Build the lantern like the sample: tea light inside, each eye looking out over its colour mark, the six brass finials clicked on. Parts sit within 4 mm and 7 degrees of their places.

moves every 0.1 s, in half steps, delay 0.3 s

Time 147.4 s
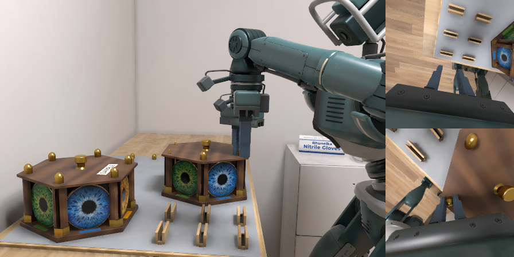C510 R533563499500600500418500558017e546486571 L526547437501600500510500599036e573511382

R502494501
hold
R500498500
hold
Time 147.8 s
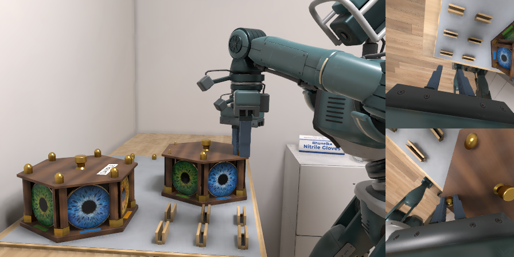C510 R533562500500600500418500558017e546485571 L526547437501600500510500599036e573511382

hold
R500500500
R500502500500500500510
R500504500500500500509
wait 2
R500496500
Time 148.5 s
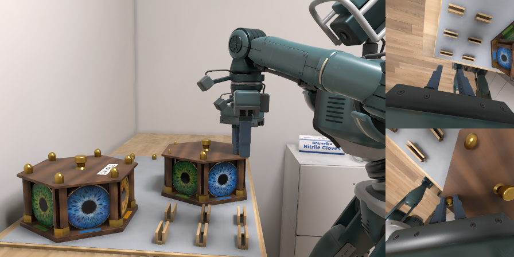C510 R533563499500600499418500558023e546485571 L526547437501600500510500599036e573511382

R500482500
R499464502500502500510
R493440510
R484428524500504500500
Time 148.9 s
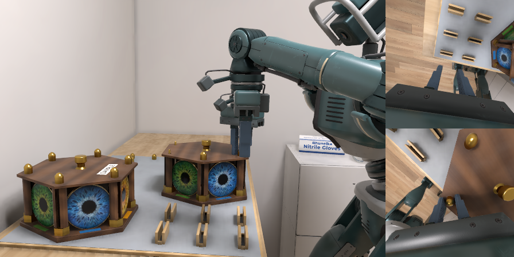C510 R533562500500600500418500558026e546485571 L526547437501600500510500599036e573511382

R466450552498518504500
R452486577499530506500
R443510590500534504500
R441518591500534504500
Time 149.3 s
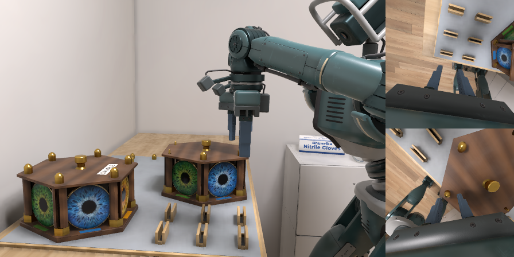C510 R530550503500600499420500560036e550481577 L526547437501600500510500599036e573511382

R441522589499532506500
R443522590499532506500
R443522590497532505500
R441522589497532505500
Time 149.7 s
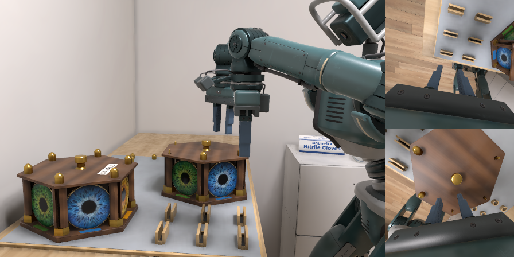C510 R520551519496600499435498576036e552482588 L526547437501600500510500599036e573511382

R441522591499532506500
R443520590500532504500
R443520590500532504500e511514528
R441522589499532506500
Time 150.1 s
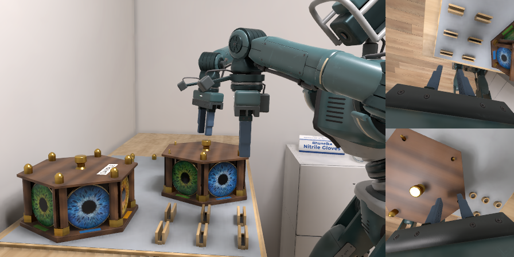C510 R505556541491600498458498591036e556488602 L526547437500600500510500599036e573511382

R441520589499532506500
R443522590499532506500
R442522592499532506500
R444520589499530506500
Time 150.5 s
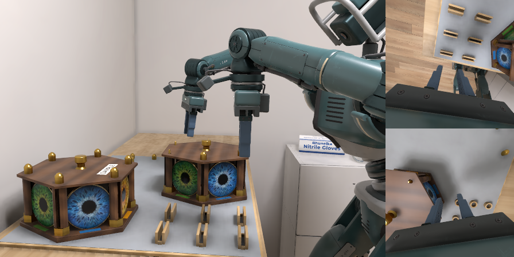C510 R493560560488599500481497598036e557492607 L526547437500600500510500599036e573511382

R443520590499532506500
R443522590499532506500
R441522589499532506500
R442524588499532506500
